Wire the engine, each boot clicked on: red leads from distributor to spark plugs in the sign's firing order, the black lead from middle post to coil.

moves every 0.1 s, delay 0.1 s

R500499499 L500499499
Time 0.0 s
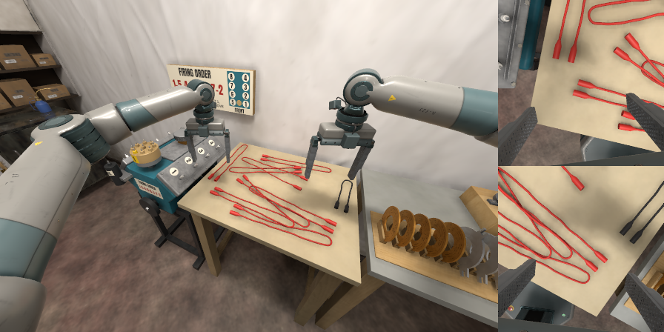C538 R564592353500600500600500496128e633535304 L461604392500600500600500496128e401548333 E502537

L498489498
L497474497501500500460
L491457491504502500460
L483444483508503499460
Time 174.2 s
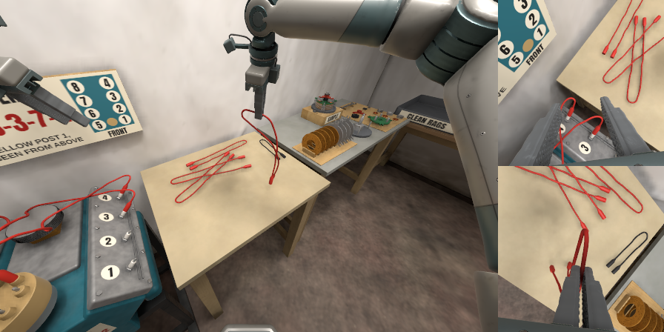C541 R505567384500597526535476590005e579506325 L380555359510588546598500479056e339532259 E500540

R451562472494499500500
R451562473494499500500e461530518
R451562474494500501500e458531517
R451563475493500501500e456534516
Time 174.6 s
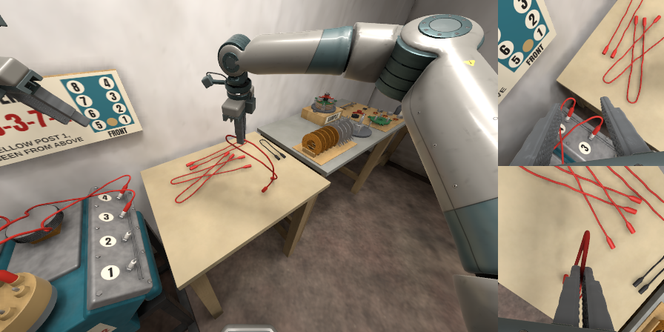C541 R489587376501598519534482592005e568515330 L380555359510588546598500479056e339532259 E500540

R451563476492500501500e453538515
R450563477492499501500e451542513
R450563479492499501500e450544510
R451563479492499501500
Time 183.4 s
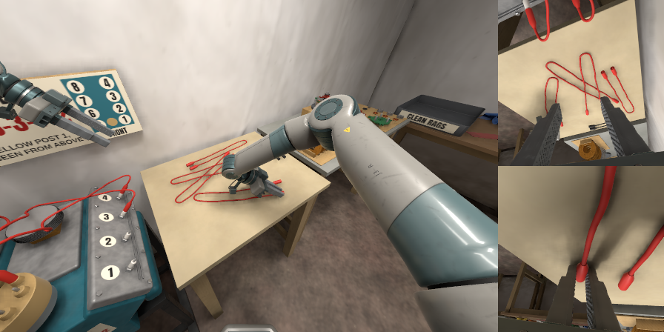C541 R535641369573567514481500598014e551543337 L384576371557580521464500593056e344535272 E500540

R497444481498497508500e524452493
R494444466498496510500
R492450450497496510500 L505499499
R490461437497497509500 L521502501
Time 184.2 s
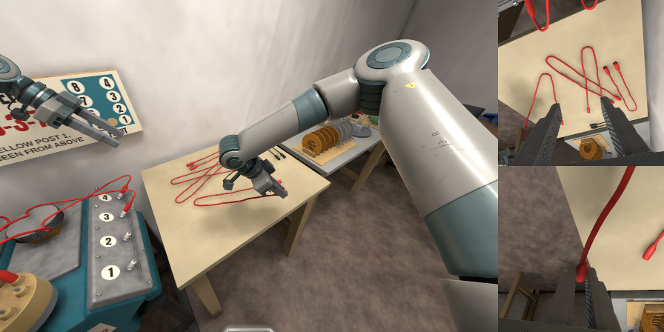C541 R530616345560578517474499597014e563520333 L394578373557580521464500593056e344535274 E500540

R492489429498501502500e483487495 L582512506501500498500
R493491438499501502500e483491496 L585512506
R494493449e485493497 L586512506501500498500
R497495466499501501500e489497498 L587512506e526488537
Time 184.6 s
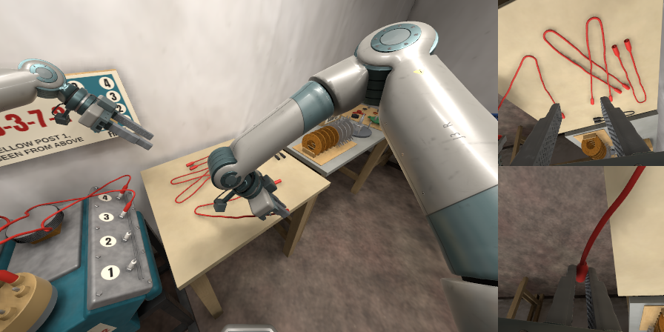C541 R527612323558580516474499597014e559515331 L418582375557579522464500593056e348533281 E500540

R499497481 L587512506501500498500e530487540
L587512506e534486542
L587512507501500498500e539486544
L587512506
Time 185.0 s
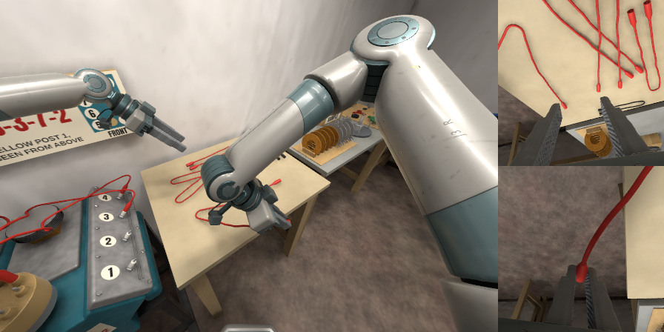C541 R526611315558580515475500597014e556514330 L448586378559578522464500593056e360527296 E500540

L587512507501500498500
L587512506
L587512506501500498500e557489545
L587512506
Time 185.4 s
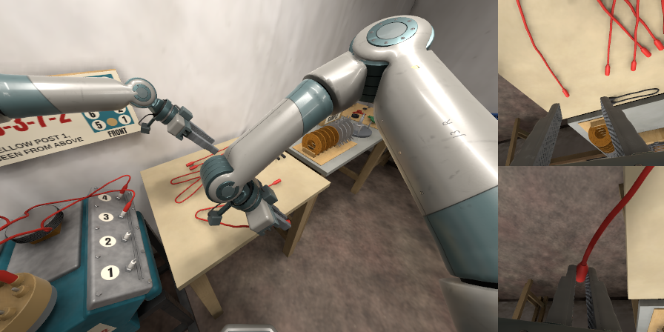C541 R526611315558580515475500597014e556514330 L471590380560577523465500593056e370524306 E500540

L586512506501500498500
L586512507
L586515506501500498500e572496536
L583522507
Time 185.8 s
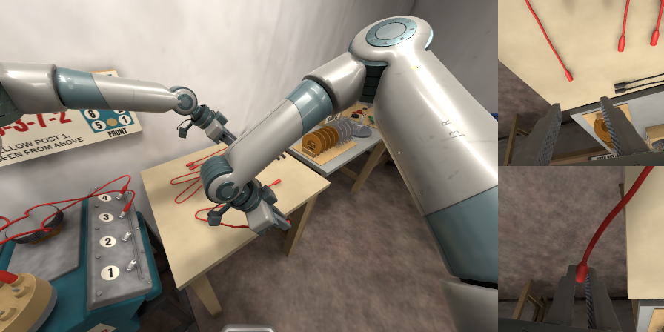C541 R526611315558580515475500597014e555514330 L501595383561576523465500594056e395520322 E500540

L579531505502500497500e575502529
L567545505e569509525
L552557504502499496500e561516521
L533562502502499496500e547523518
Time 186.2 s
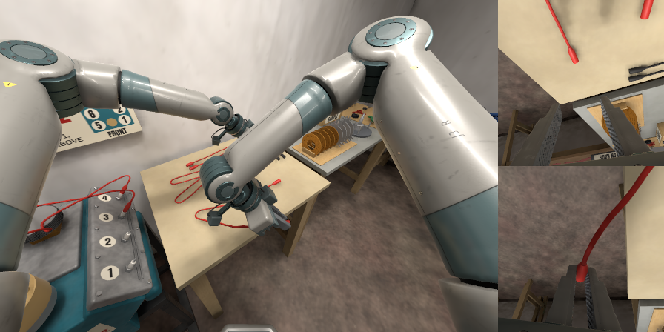C541 R526611315558580515475500597014e555514330 L524605385563574523465500594056e417521330 E500540

L518561501502499496500e535525514
L508552501e524524511
L503542500502500498500e517523509
L501527499e510517506
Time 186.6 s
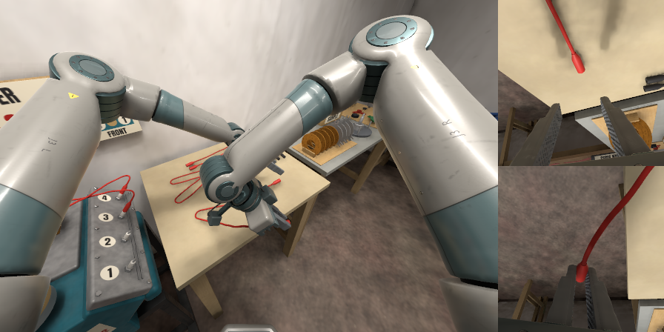C541 R526611315557581515475500597014e555514330 L531624385565572525464500593056e426528334 E500540

Le504510503
hold
hold
L500499499
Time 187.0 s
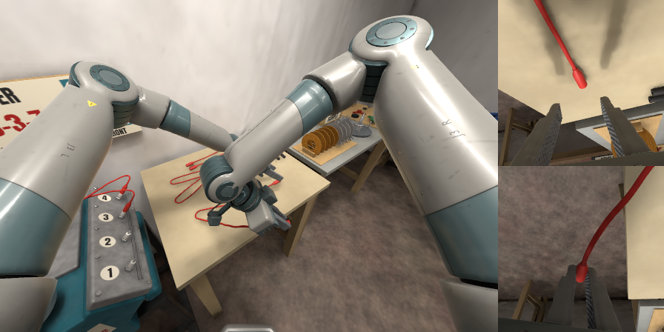C541 R526611315557581515475500597014e555514330 L531629385566571525464500593056e428529334 E500540

hold
L501500499500499500469
L502504499500495498500
L504508500501491497500e534484498
L505512501501487496500e544482497
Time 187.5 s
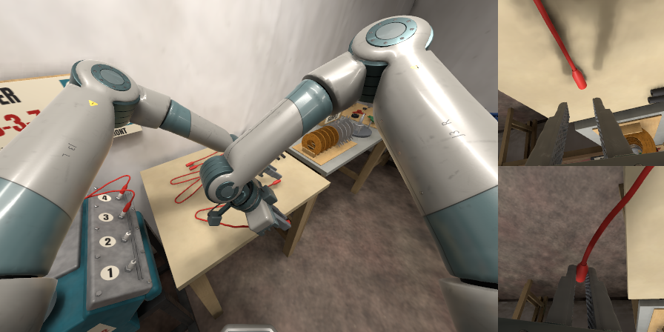C541 R526611315558580515475500597014e555514330 L532630385566570527462500593025e432526334 E500540

L505514503502485496500e540490498
L503518505502487497500e529503501
L502523505e517517505
L501524503501496500500e510522506
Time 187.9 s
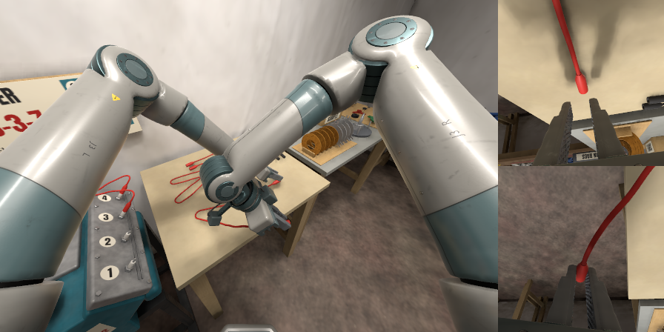C541 R526611315557581515475500597014e555514330 L533634386565567537450501587025e442525334 E500540

L500522502e505522506
L501516499e503519505
L501510499
hold
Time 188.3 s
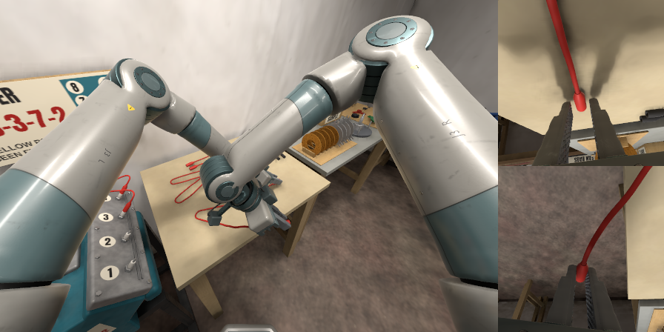C541 R526611315557581515475500597014e555514330 L533641387564567538448500585025e444530335 E500540

L500502499500500500475
hold
hold
hold
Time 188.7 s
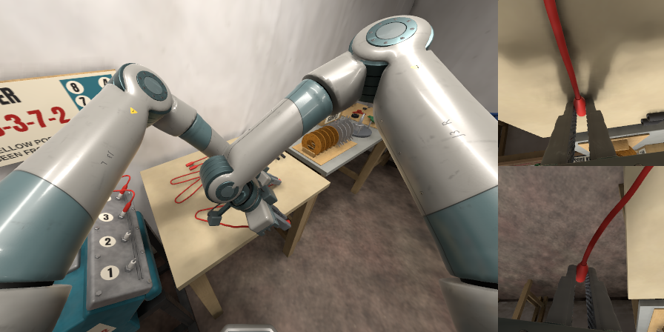C541 R526611315557581515475500597014e555514330 L533642387564567538448500585014e444530335 E500540

hold
R501493500499502503500 L499489498499501502500
R502484502499506507500 L497473497497504505500
R504474505498511511500 L494457495494510511500
R505467507498514514500 L489447491491516519500
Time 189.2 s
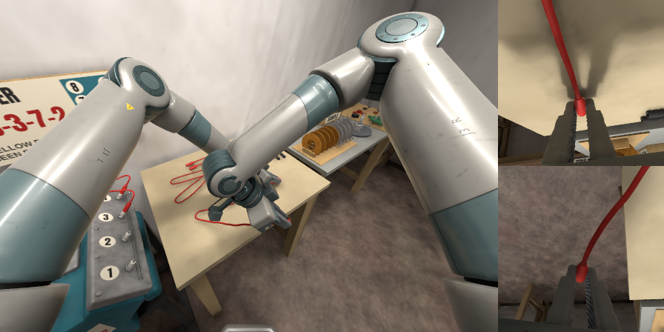C541 R526607315554584511480500598014e562511329 L533637386562570535451500587014e443525333 E500540

R505462508498517516500 L484443489489521526500
R505456511499519519500 L479443488489525531500
R506451513499522521500 L475444487490527535500
R506448515501523522500e573486471 L473445487492529537500e526485493
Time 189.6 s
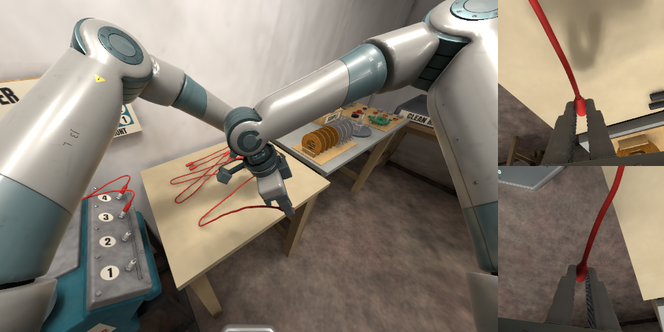C541 R527597318541591502496500600014e576507325 L528622384548587516470499595014e442515330 E500540

R507448516502523523500e569489469 L470444487494530537500e527494495
R507448518504523522500e565491467 L465445488497532537500e523500498
R507450520505523522500e561496467 L458444489501533535500e519495496
R507452522506523522500e556500468 L453444490504535533500
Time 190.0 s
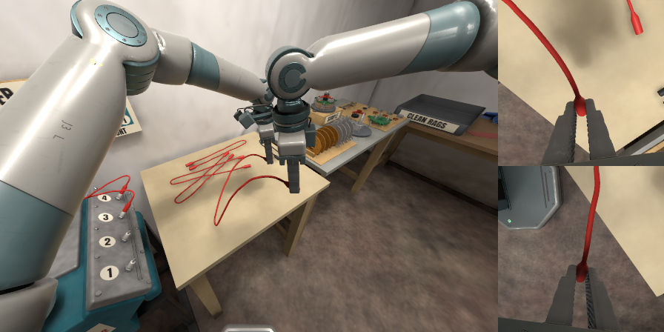C541 R530579325514599497524500597014e603502313 L517603380509600500507499600014e449509327 E500540

R508454524508524521500e552502468 L449444490507537530500
R509456525509524521500e548503468 L445444489509540527500
R511458527510524520500 L442445488510542523500
R511461530512523520500 L439446488511543519500
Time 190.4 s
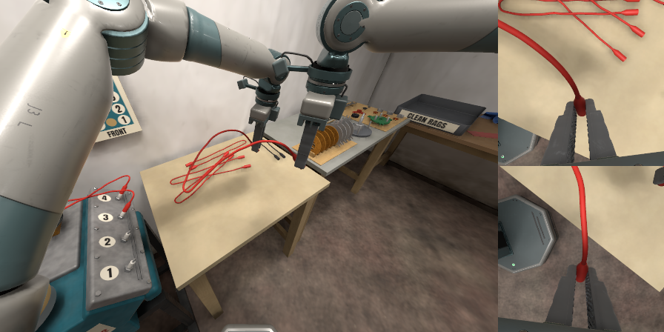C541 R533566333491599505548500587014e619503303 L501586377481598512547498588014e447497320 E500540

R512463532513523519500 L437447487511544516500
R514465534514523518500 L437448487512544514500
R516467535515524516500 L437448487513544512500e423463456
R518468536517524516500 L439448486514544509500e413471451
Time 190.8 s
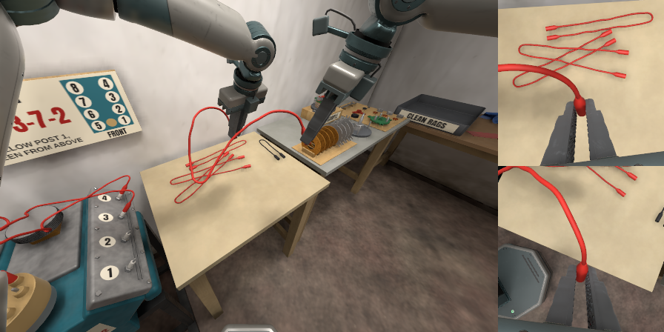C541 R537555343475594523569501573014e630505294 L482570374477591535583499556014e427483309 E500540

R519470537518524515500 L441447485515545507500e403482447
R519471537518523514500 L442448484516545505500e393497444
R519472536518522512500 L444449484517544503500e388513443
R518475534517520510500 L446451485516542501500e388530443
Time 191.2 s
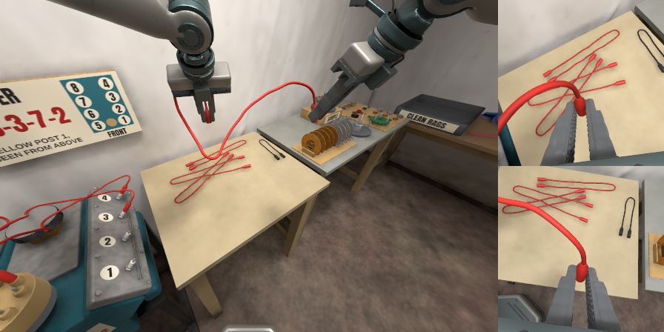C541 R543547354470585544583501556014e636507288 L466556371491583555599499517014e404478296 E500540

R516478529515518508500 L452454485515539500500e397542447
R514481524513515506500 L459460487513534499500e414547454
R512485518511512504500 L469469489510526499500
R508490511 L481481493507516499500
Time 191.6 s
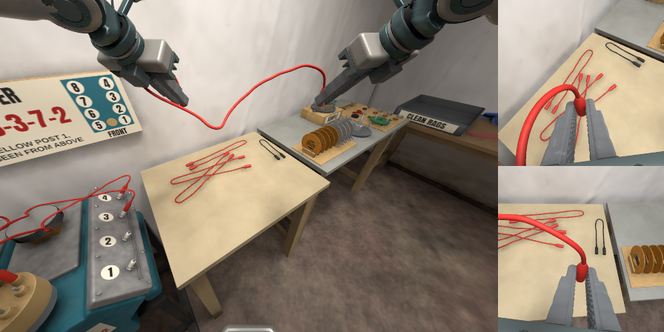C541 R549540364474573563593501538014e641508284 L451541366519573566596499473014e367491276 E500540

R505495505
hold
hold
R501499499
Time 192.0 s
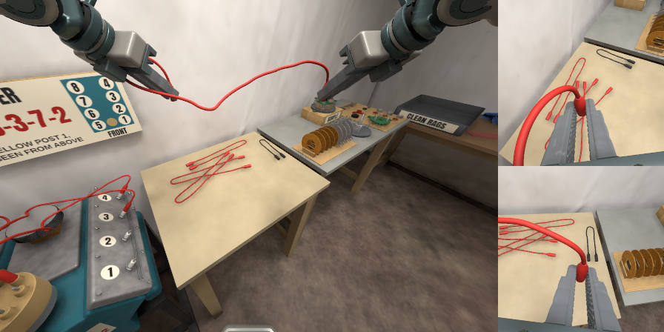C541 R549539366475571566594500535014e640508284 L449539366524570567594500466014e362495273 E500540

hold
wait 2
R499499499 L499500498
hold
hold
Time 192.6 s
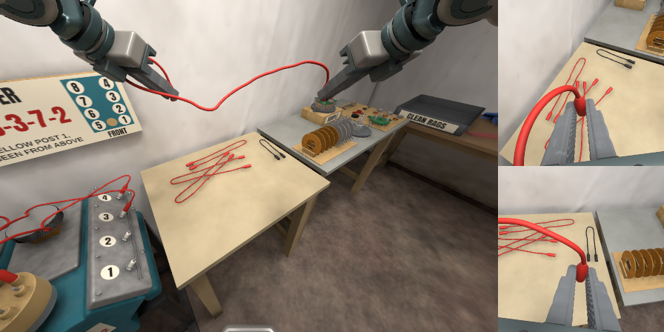C541 R549539366475571566594500535014e640508284 L448539366524570567594500466014e362495273 E500540

L499499499
hold
hold
B499501502
B494506509
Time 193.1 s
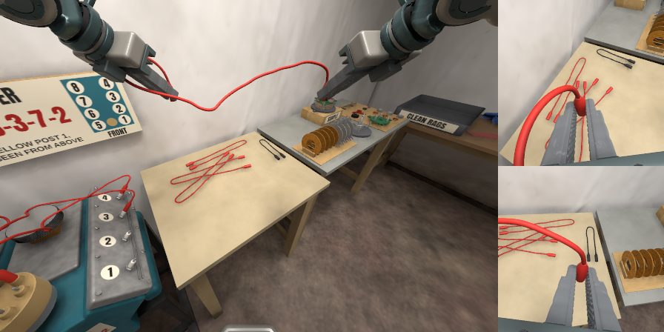C541 R549539366475571566594500535014e640508284 L448539366524571567594500466014e361495273 E500540

B486514520
B477522532
B470529542
B463535551
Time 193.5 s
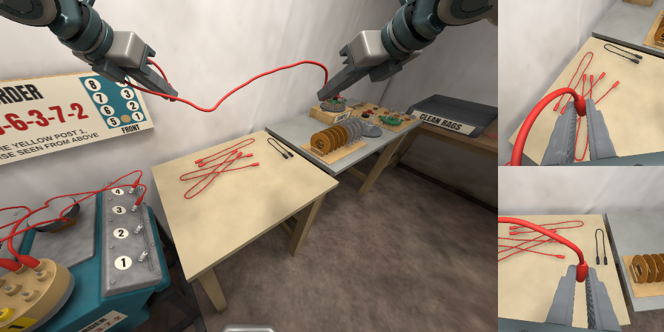C541 R549539365475571566594501535014e636508283 L448539365523571567594500466014e357495267 E500540

B457539558
B453542564
B450545569
B448546571
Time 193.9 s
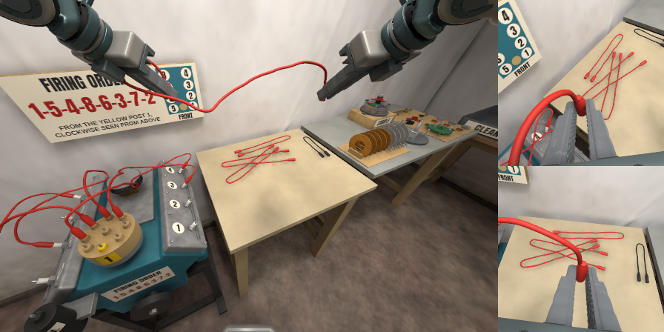C541 R549539365475571566594500535014e636508284 L448539365524571567594500466014e357495266 E500540

B448546571
B450545569
B453542566
R503500499500500501500 B457539560
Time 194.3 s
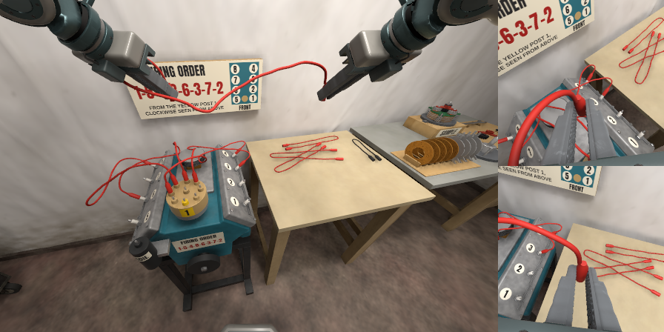C541 R549538366476571566594500535014e637508285 L448539365524570567594500466014e359495267 E500540

B463534552
L504499499499500501500 B470529543
B477522533
B485515522
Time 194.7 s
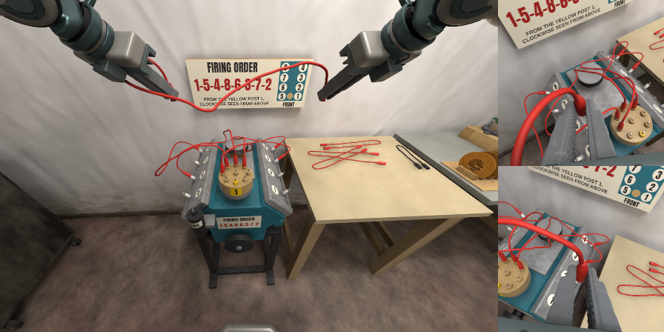C541 R550538366475571566594500535014e642508284 L449539366524570567594500466014e363495274 E500540

B493507511
hold
hold
L501499499
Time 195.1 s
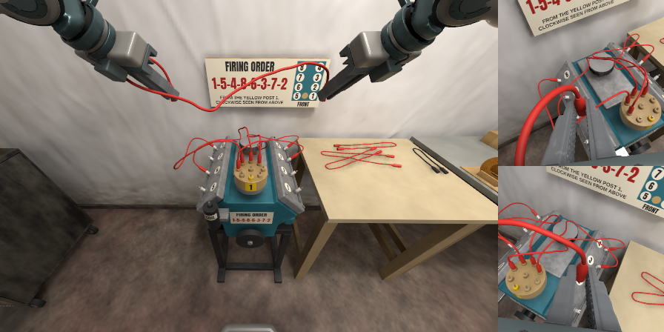C541 R550539366475571566594500535014e641508284 L449539366524571566594500466014e363495274 E500540

hold
hold
hold
hold
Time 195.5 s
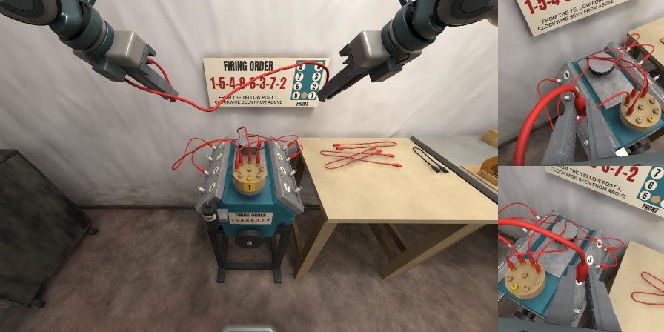C541 R549539365475571566594500535014e641508284 L448539365524571566594500466014e362495273 E500540

hold
hold
R500499499
hold
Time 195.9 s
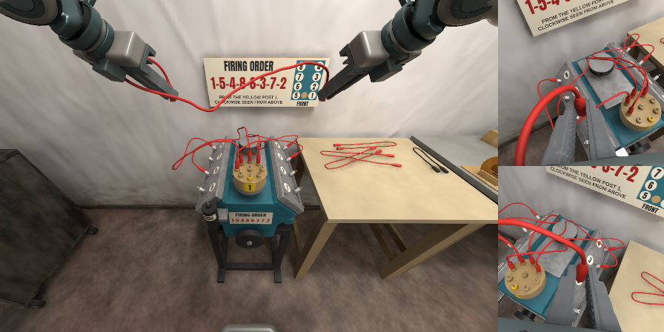C541 R549539366475571566594500535014e640508283 L448539366524571566594500466014e362495273 E500540

hold
hold
R490510499501496500500 L494507508498496500500
R478521499501491501500 L488516517495491500500
R464536499502486501500 L480527529492486499500
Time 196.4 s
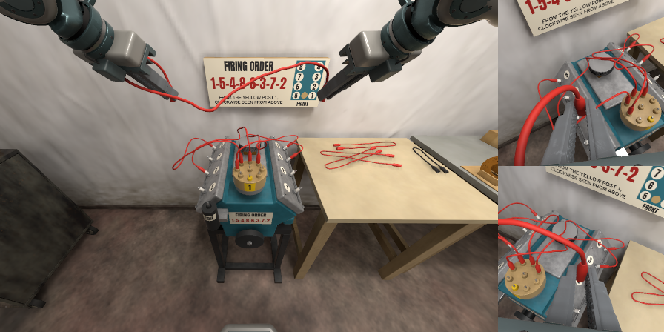C541 R549539366475571566593500535014e640508284 L448539366523571566594500467014e362495273 E500540

R455546501502482501500 L474534537491482498500
R450554501502480501500e491522529 L470539542490479497500e518502530
R448558501502480502500 L468542545489477497500e517510536
R449561501502481502500 L467542546489476496500e517517541
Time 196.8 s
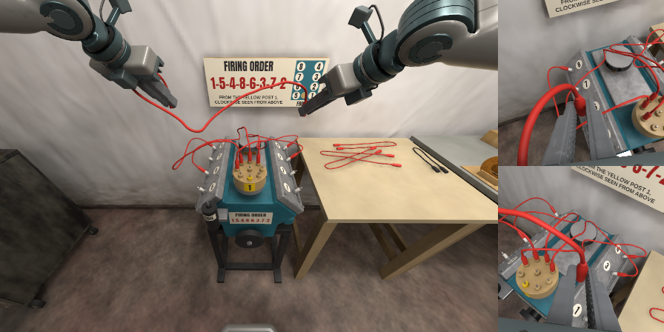C541 R535554366462569561585500553014e638515293 L440550378512578561599495486014e367496283 E500540

R453564503502484502500 L468543546489475495500
R459566506501487502500 L469542545490476494500
R465566508501490501500 L470541543491477493500
R472561509501493501500e484535530 L474535538493479494500
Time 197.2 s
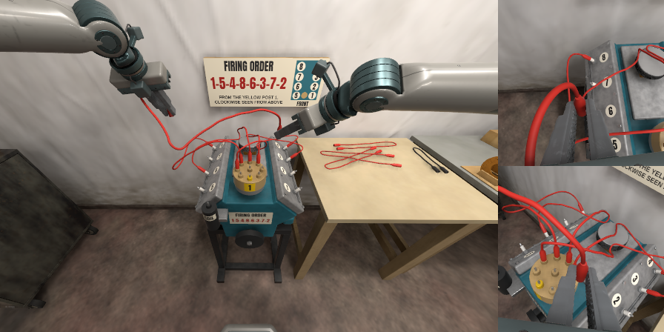C541 R522572368452568556576500565014e634523301 L431562391503584554599490510014e371501292 E500540

R478555509 L478530532494482494500
R484545508500498501500 L482524526495485495500
R489535506 L486519521497488496500
R494522504 L490512513498492497500
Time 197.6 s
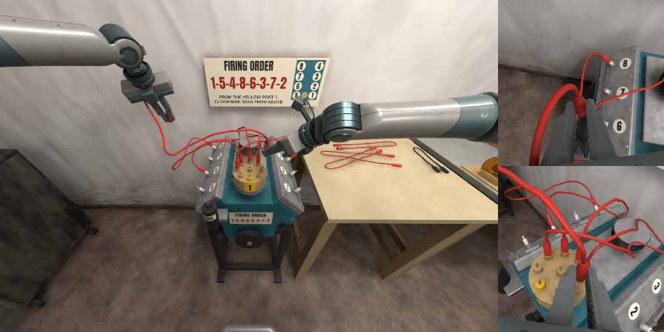C541 R514591371448567553572501570014e629535311 L423574403498589546593485533014e376507302 E500540

L495506506
R500504500
hold
hold
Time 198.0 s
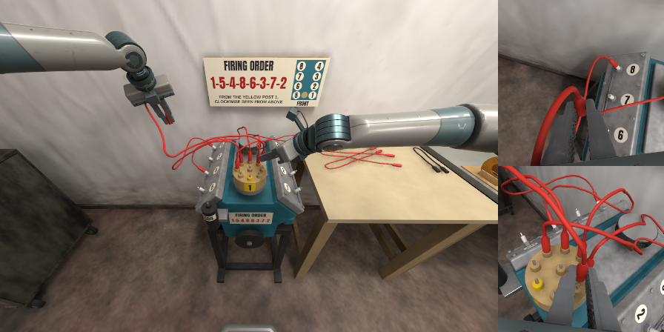C541 R512596372448567553572501570014e628537312 L421576406497589545591483538014e376508303 E500540

hold
hold
hold
hold
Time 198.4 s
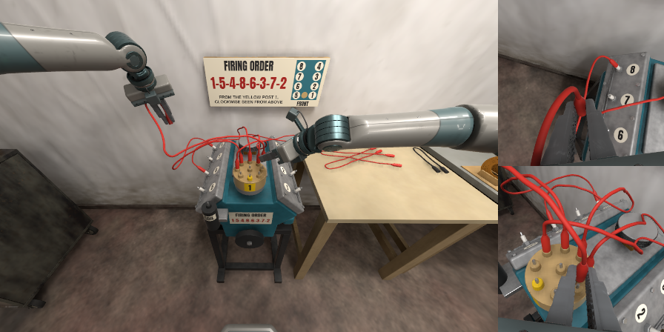C541 R512596372448567553572501570014e628537312 L421576406497589545591483538014e377508304 E500540

R500504498
R499510499
R499515499
R500516499501499500500
R500515499
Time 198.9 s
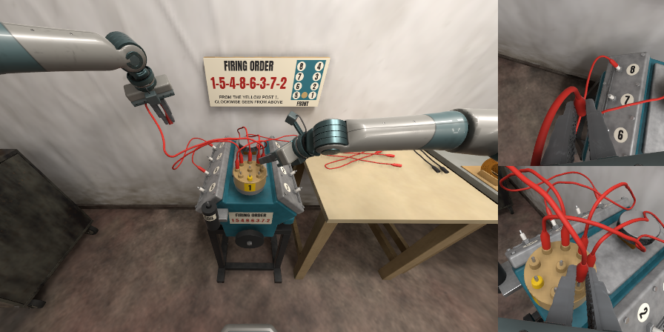C541 R512600372448567553571501570014e628540313 L421576406497589545591483538014e377508303 E500540

R501515498
R501515498500500499500
R501516498499500499500
R501521498497500497500e494505506
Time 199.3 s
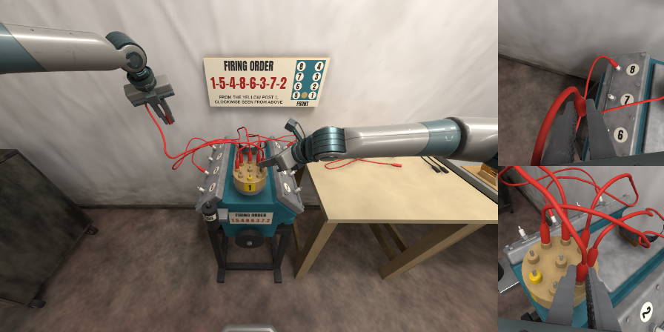C541 R512604372448567553571500570014e628543313 L421576406497589545591483538014e376508304 E500540

R501526499496500496500e490504508
R502528498495500496500e489501508
R502526498495501496500e492503507
R501516499496501498500
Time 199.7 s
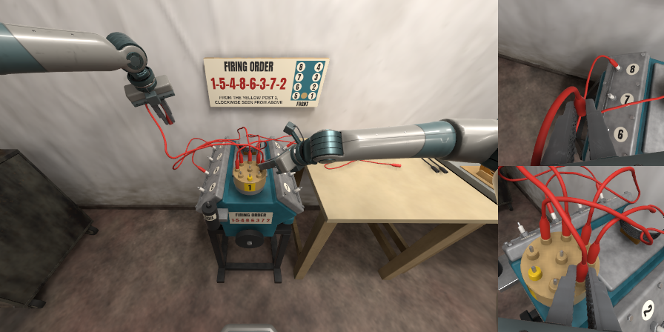C540 R513605373448567553571499571014e628543315 L421576406497589545591483538014e377509305 E500540

R500507499498501499500
R500502500499500500500
R500498500
R500497500
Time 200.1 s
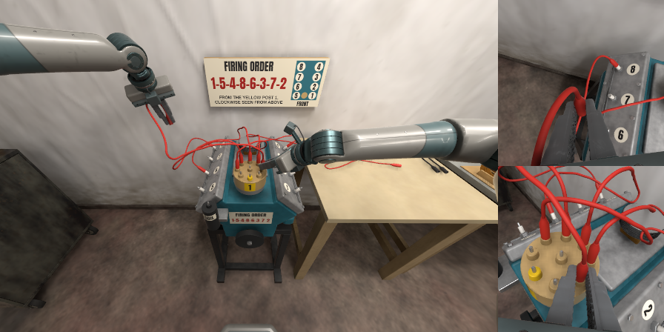C541 R512605372448567553571500571014e628543314 L421576406497589545591483538014e377509304 E500540

R500497500500500500500
hold
hold
hold
R500497500501501501511
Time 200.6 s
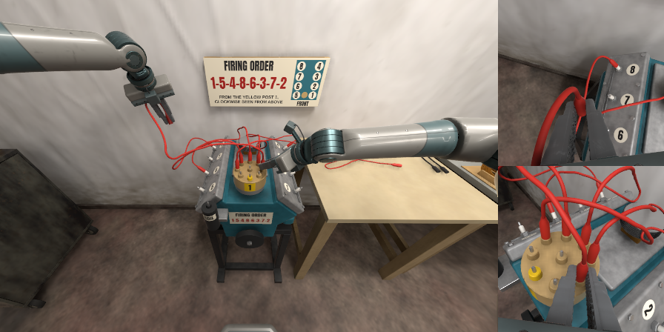C541 R512605372448568552571500571014e628543313 L421576406497589545591483538014e377508304 E500540

hold
hold
R500499499500500500500
R501498498 L501500500500499500500
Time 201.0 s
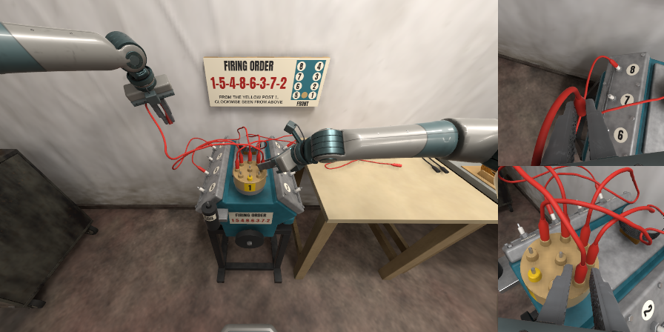C541 R512605372448567553571500570025e628543313 L421576406497589545591483538014e377508303 E500540

R506490492 L502505503498495498500
R513480485 L505512507497491496500e515504515
R521464478 L507520512495485492500e520509522
R526451473 L509526516495480490500e523513526
